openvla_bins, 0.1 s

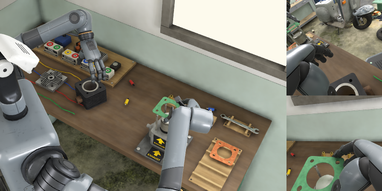R 120 62 1367, -59 25 77, 62 -48 62, 62, tips 17 -7 123, 28 98 125, 6 45 64, -14 43 56. L -235 -98 1557, -18 78 60, -59 -57 56, 96, tips 17 23 117, 30 -116 117, 6 -118 118, -19 -117 115. Base. Camera 1219, 2 -70 -72

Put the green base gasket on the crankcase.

129 129 128 127 128 127 125 128 128 128 128 128 128 128 128 128 128 128 128 128 128 128 128 128 128 255 128 128 128 128 128 128 128 128 128 128 128 128 128 128 128
